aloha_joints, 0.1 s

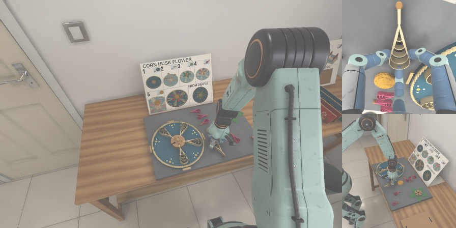R joints 19 36 115 7 21 -97, 395 -146 36, 0 0 -100, 31 95 0, 33, tips 0 -24 147, 21 13 147, -21 12 146. Torso joints 269. Base. Camera 47 188 755, 62 -19 -76, -29 -96 0
[0.329, 0.632, 2.004, 0.120, 0.374, -1.689, 0.23, 0.000, -0.024, 0.147, 0.021, 0.013, 0.147, -0.021, 0.012, 0.146, 0.269, 0.000, 0.000, 0.000]

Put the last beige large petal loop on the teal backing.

[0.330, 0.615, 2.009, 0.117, 0.386, -1.686, 0.13, 0.000, -0.017, 0.144, 0.012, 0.007, 0.143, -0.013, 0.008, 0.144, 0.269, 0.000, 0.000, 0.000]
